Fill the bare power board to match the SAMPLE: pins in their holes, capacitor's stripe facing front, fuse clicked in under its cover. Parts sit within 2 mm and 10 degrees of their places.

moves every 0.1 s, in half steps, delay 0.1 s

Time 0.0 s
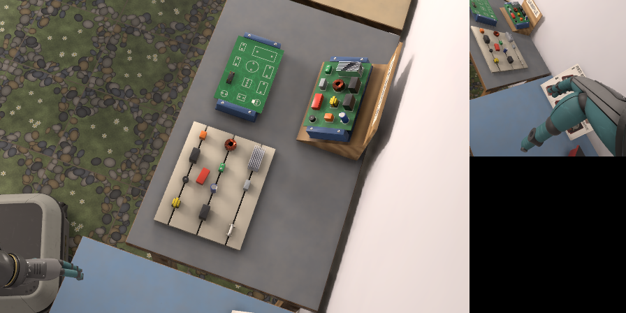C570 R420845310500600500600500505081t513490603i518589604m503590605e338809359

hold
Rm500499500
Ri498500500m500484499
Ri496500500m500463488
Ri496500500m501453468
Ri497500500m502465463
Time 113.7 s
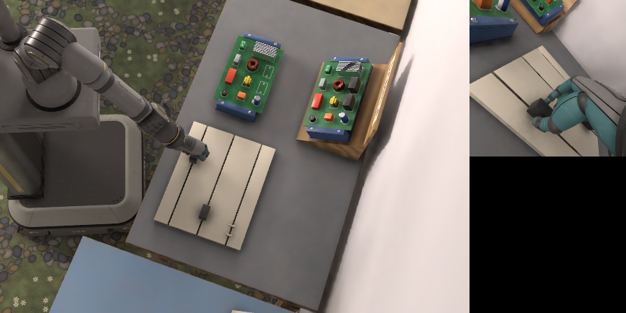C570 R490919404500600500594500467017t513519604i513561605m505536562e414814428

Rt500504500i500496500
Ri500496500
Rt500504500
Rt500504500i500497500
Ri500497500
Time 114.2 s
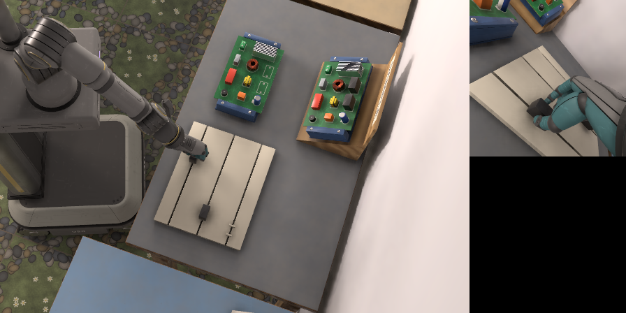C570 R490919404500600500594500467011t513523604i513557605m505536562e414814428

Rt500503500i500497500
Rt500503500i500496500
Rt500502500i500498500
Rt501506498i501494498m500500498
Rt501508497i501492497m500500497
R502494500
R502484500t500509498i501492498m500500497
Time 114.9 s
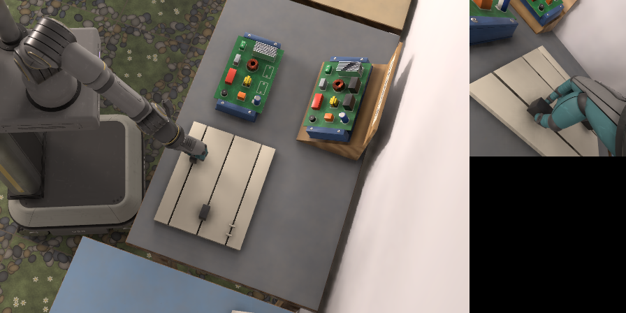C570 R490919404500600500594500467007t513526604i513554605m505536560e414814428

R502464502
R504440506m500500497
R517422519i501491498
R535412541
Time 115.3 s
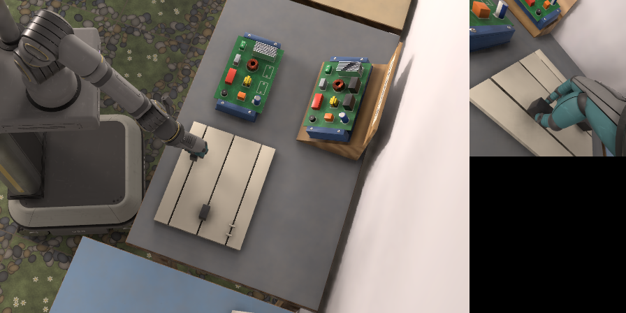C570 R490911405500600500594500467007t513526604i513554605m505536557e412812434

R555418566m500500497
R572436588
R585458603
R592478611
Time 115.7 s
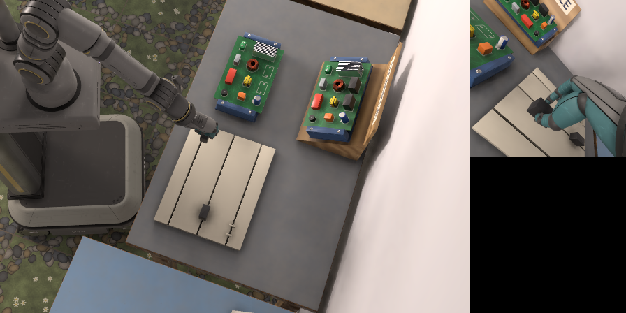C570 R500900416500600501594500467007t513526604i513554605m505536554e413810444

R596490616t501509498m500501499
R595496618
R595498618
R595500618
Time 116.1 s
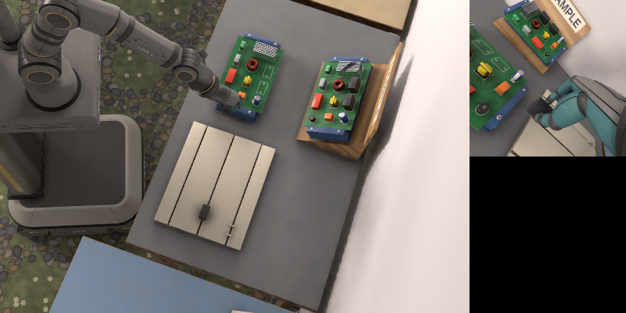C570 R515899435500600500594500467007t513526604i513554605m505537553e422814452

R595500618
R596500616
R592506613
R586516605
